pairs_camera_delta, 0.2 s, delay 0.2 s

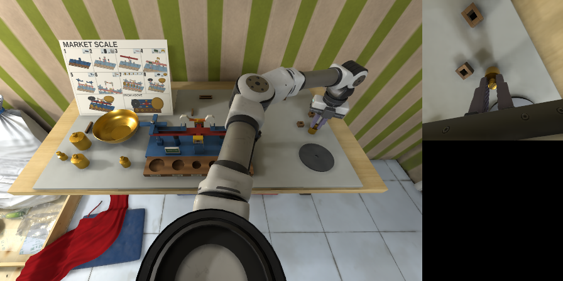R 423 -63 720, 0 61 79, 93 29 -23, 14. Base. Head 0 52. Camera 585, 0 -61 -79

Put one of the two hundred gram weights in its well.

position x=-12 y=-16 z=-33 grip=-13 | head pan=-0.1 tilt=+0.0
